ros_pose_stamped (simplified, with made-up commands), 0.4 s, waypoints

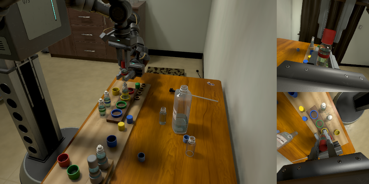R 490 -1 218, 0 0 -100, -96 28 0, 25. L 488 -19 160, -9 -99 5, -100 9 0, 28. Base. Camera 794 -728 590, -26 79 -55, 95 31 -2
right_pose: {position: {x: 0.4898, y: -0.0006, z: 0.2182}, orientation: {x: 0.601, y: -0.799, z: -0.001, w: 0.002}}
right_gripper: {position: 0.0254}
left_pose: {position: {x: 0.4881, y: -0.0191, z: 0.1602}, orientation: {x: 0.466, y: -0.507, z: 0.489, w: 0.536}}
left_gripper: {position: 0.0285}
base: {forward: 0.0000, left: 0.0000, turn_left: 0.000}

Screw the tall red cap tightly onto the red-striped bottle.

right_pose: {position: {x: 0.4906, y: -0.0011, z: 0.2182}, orientation: {x: 0.445, y: -0.896, z: -0.002, w: 0.002}}
right_gripper: {position: 0.0101}
left_pose: {position: {x: 0.4884, y: -0.0184, z: 0.1597}, orientation: {x: 0.472, y: -0.507, z: 0.489, w: 0.530}}
left_gripper: {position: 0.0192}
